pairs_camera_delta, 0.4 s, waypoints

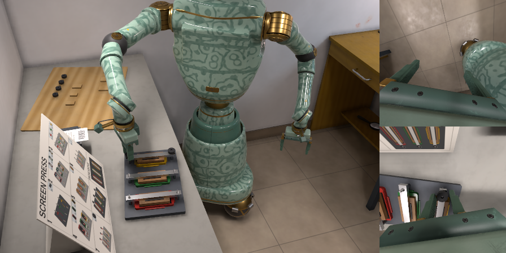R -216 95 1318, 0 78 62, -48 -54 69, 33. L 512 113 1836, 0 79 61, -97 -14 19, 110. Base. Camera 1744, 0 -79 -61

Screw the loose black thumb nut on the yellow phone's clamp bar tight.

R: position x=+0 y=+0 z=-1 rotation rx=-0.2 ry=-38.1 rz=-29.9 | L: position x=+0 y=+0 z=+0
